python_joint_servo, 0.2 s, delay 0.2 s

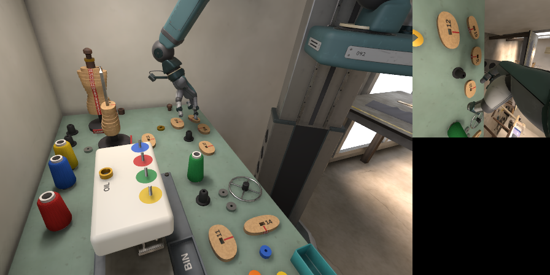R joints 97 76 70 68 105, 36 -460 118, 61 24 -75, -71 58 -39, 39, tips 15 10 124, 15 84 126, 7 44 74. Torso joints 867. Base. Camera 721 -299 478, -83 -11 -54, -17 98 7
arm.servo_j([1.685, 1.319, 1.223, 1.182, 1.826])
arm.gripper.move(0.039)
arm.move_thumb(0.015, 0.010, 0.124)
arm.move_index(0.015, 0.084, 0.126)
arm.move_middle(0.007, 0.044, 0.074)
torso.move(0.867)
base.move(0.000, 0.000, 0.000)

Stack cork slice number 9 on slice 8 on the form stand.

arm.servo_j([1.682, 1.319, 1.224, 1.181, 1.830])
arm.gripper.move(0.040)
arm.move_thumb(0.015, 0.009, 0.124)
base.move(-0.090, -0.002, 0.052)
